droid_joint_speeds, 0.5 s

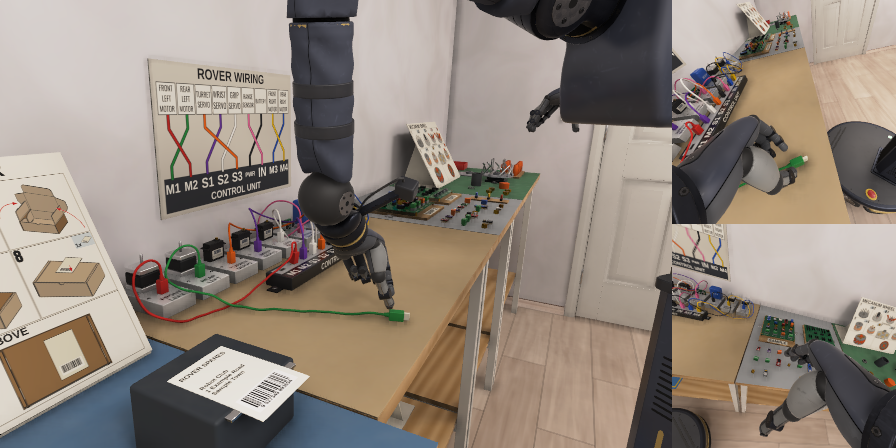R joints 86 82 -90 117 99 -46 14, 466 -275 290, -13 32 -94, 92 39 0, 96, tips 15 -12 123, 21 106 124, 4 106 125, -13 107 122, -28 104 102. L joints 27 100 -110 106 24 33 40, 135 411 45, -19 -32 -93, -85 52 -1, 15, tips 15 -26 124, 15 -68 125, 7 -44 74, -10 -41 66, -21 -39 59. Torso joints 813. Base. Camera -440 760 335, 88 -39 -25, -40 -92 2

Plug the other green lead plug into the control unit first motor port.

[0.00, 0.00, 0.00, 0.00, 0.00, 0.00, -0.01, 0.00, 0.000, 0.000, 0.000, 0.000, 0.000, 0.000, 0.000, 0.000, 0.000, 0.000, 0.000, 0.000, 0.000, 0.000, 0.000, -0.15, -0.48, 0.13, -0.72, -0.33, 0.72, 0.81, 0.84, 0.000, 0.000, 0.000, 0.000, 0.000, 0.000, 0.000, 0.000, 0.000, 0.000, 0.000, 0.000, 0.000, 0.000, 0.000, 0.000, 0.000, 0.000, 0.000]
